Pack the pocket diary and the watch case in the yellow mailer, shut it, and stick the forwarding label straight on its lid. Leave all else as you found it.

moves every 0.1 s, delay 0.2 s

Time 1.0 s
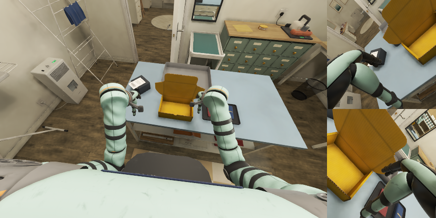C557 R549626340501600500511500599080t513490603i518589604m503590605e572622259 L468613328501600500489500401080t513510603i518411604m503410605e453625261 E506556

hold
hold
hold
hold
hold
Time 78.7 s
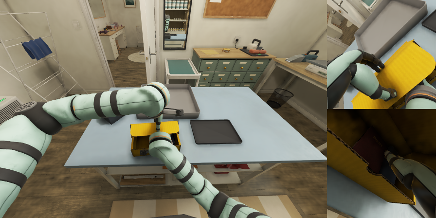C543 R505633319516598489515509598027t546587562i520622579m500631583e547624262 L494593325502599484510484402051t512492604i518429605m503429605e422556298 E495534

R492505498i505497504m506490511e495497505
R492506498i505496504m507490511e495497505
R492506498e495497504
Ri505497503m508489511e495498502 Li499500500
Ri505496504
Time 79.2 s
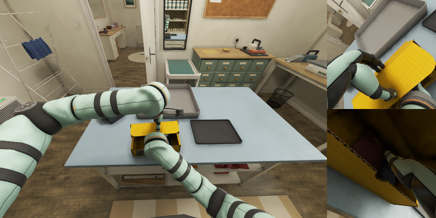C543 R501633319517598489516508598026t546587562i521621581m500630584e546623264 L494593326502599484510484402051t512492604i518429605m503429605e422556298 E495534

Rm509489510
hold
R499505498496499501500m509489510
R499500498499498502500i503496504
R500495496502497503500
R504490490502498502500i500499502m505491508
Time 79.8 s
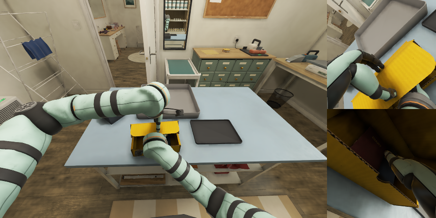C543 R501633319516598490516507598025t546587562i524620581m503629585e546623265 L494593326502599484510484402051t512492604i517429605m503429605e422556298 E495534

R507486485502498501500i498502498m504493506
R509484481503497501500i497503497m496504496
R510484478504497501500i497502497m493508493
R511485477507497502500m493508492e508506487
R511486477510496503500m496505495
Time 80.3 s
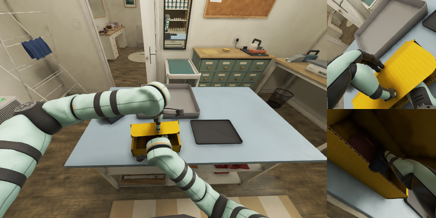C543 R504625312513599498510500599020t546587562i523618584m509621593e548626257 L494593325502599484510484402051t512492604i517429605m503429605e422556298 E495534

R511489480512496503500m499503497
R510492484513497504500
R509493487514497505500m500501499
R508494489513498505500e529496505
R505498493507499503500
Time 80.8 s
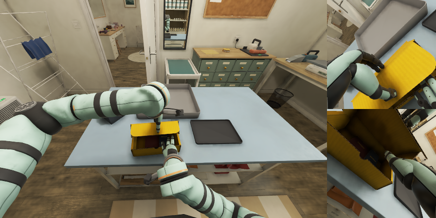C543 R509619302506598518505481598023t546587562i522619584m504628586e561628255 L494593325502599484510484402051t512492604i517429605m503429605e422556298 E495534

hold
hold
hold
Rt503499501i500501498
Rt516485509i499494506m500495505
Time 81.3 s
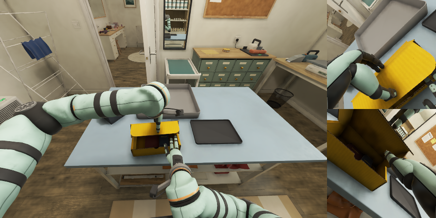C543 R511617300501595530504470595024t546587562i522619584m504629586e569626257 L494593325502599484510484402051t512492604i517429605m503429605e422556298 E495534

Rt518461525i497484514m500487512
Rt500437537i497477516m500472517
Rt465424534i497479512m500474513
Rt453439519m500476507
Rt461464504
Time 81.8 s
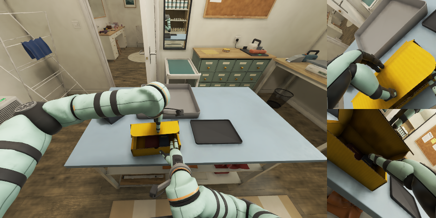C543 R511617300501595530504470595042t564553585i519602598m504614598e569626257 L494593325502599484510484402051t512492604i517429605m503429605e422556298 E495534

Rt481484498
Rt491492498
R504501500
R510502502
R514504504
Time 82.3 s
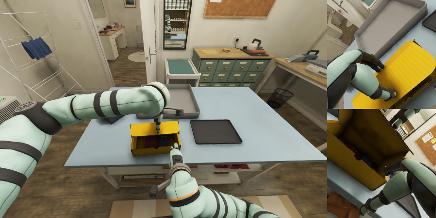C543 R511617300501595530504470595080t515492604i518587605m504590605e569626257 L494593325502599484510484402051t512492604i517429605m503429605e422556298 E495534

R514505504e511501490
R512504503500499501500e492514458
R510503502500498502500e459523420
R520503510501499499500e435515408
R534505521502498496500e451503443
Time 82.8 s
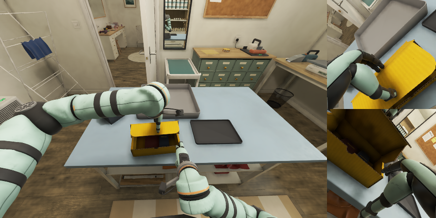C543 R517618302500596529503471596080t513489603i518587605m504590605e573628248 L494593325502599484510484402051t512492604i517429605m503429605e422556297 E495534

R534505530502494495500i500502499m500499500e503500503 Li501500500
R527502538502489496500e543499545
R521498541501484495500t500501500e552492554 L502503499501500500500
R514495536500479494500e544487548 L502505495504500500500
R508492530501475493500i500502499m500499500e539482543 L500506491506500501500
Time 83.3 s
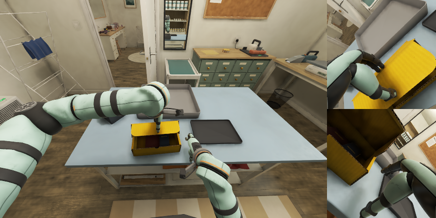C543 R532619316501595530491470595080t513489603i517586605m504589605e566632233 L494593326502599484510484402051t512492604i518429605m503429605e422556298 E495534

R505491527501473492500 L500507490506500501500t501500500
R503491527500472492500t500501500m500499500 L500506492506500500500
R502492528500471492500 L500507493506500500500i499501500
R499493530500471492500t500501501i501503499m500499500 L500508493505500501500
R492494533500471492500 L500508493505500501500
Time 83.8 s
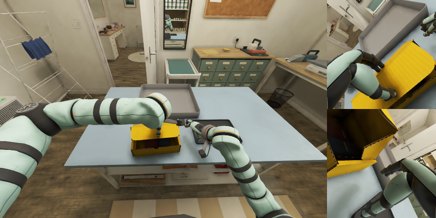C543 R536615334501595530445475580080t513491603i517584606m504588605e588621256 L495595323501600494510494401051t513492604i518428605m503428605e422557298 E495534

R484496536500471492500t500501501i500502500m500498501e493472545 L500508493505500501500i500501501m501501501
R479498538500471492500e481473547 L500508492504500500500
R474500534500472492500m500499500e474474545 L500506494503500500500
R470503528501474493500 L499504497i500501500
R466506518501478494500t500502501i500499501 Lm500501500
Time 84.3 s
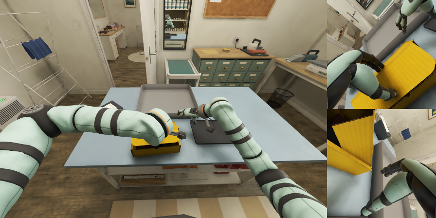C543 R530613355500595530406489533080t513492604i518585605m504586606e586603283 L495600319500600505510505401051t513492604i517429606m504428606e423559298 E495534

R462511505500482495500t500501500i501500500
R461514497500487496500
R464515494501491497500i500501500
R470516492501494498500 Li500500499m499501499
R476516492
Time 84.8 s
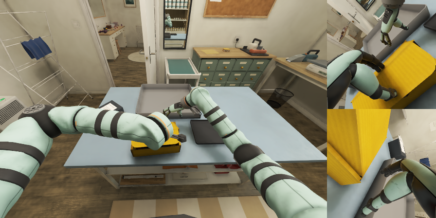C543 R513617361499596530400498500079t513493604i518584606m504586605e574598293 L495600319500600505510505401051t513492604i517429606m504429606e423558297 E495534

R483513491
R491507490
R497504492
R499502495
hold
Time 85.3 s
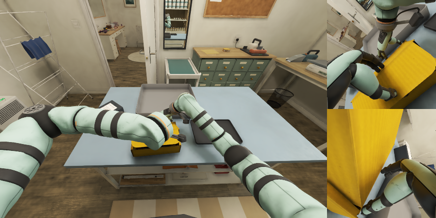C543 R501624357499595530400500495079t513494604i518585605m504586605e567601292 L495600319500600505510505401051t513492604i518429605m503429605e423558297 E495534

hold
Lm500501500
Lm500501501
hold
R500500499 L501501499
hold
Lm501501500
hold
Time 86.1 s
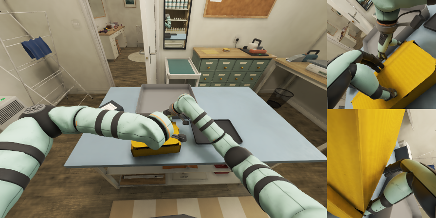C543 R501624357499595530400500495080t513493604i518585605m504586605e567601291 L495600319500600505510505401051t513492604i518429605m503429606e423558297 E495534

hold
L500504498507500501500
L500506498513500502500
L501507498515500502500
L501508498515500501500
L500508500515499501500
L500508501515499502500m500500499
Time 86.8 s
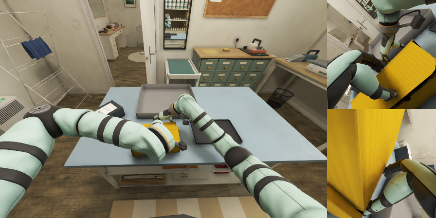C543 R501624357499595530400500495080t513493604i518585605m504586605e567601291 L495601319498598521510521403051t513493604i518429605m504430606e425559298 E495534

L500508503514500502500
L499509505511500501500m500499500
L499509507506500500500
L499509509
L498509509498500500500
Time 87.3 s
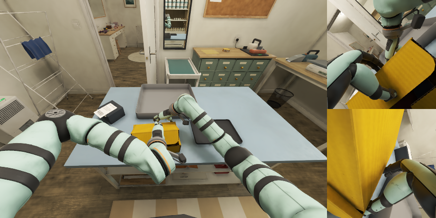C543 R501624357499595530400500495080t513493604i518585605m504586605e567601292 L495605321496589545509546412051t512493604i518429605m504430605e429564298 E495534

L498509509495500500500t501498501
L499509509493500499500
L499508509493500499500
Rt500499500 L499505506495500499500t501496500
Lt501495500
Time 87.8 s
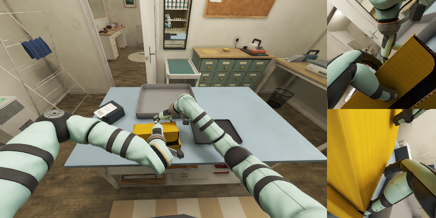C543 R501624357499595530400500495080t513493604i517585605m504586605e567601292 L495609326496591540510541409054t512495605i518429605m504429605e427563298 E495534

L499501500500500500500t501494500
Rt501501500 Lt501494500
Lt501494500
Ri501501499 L500502499t501493500
L500505498502500500500
L500509497503500500500
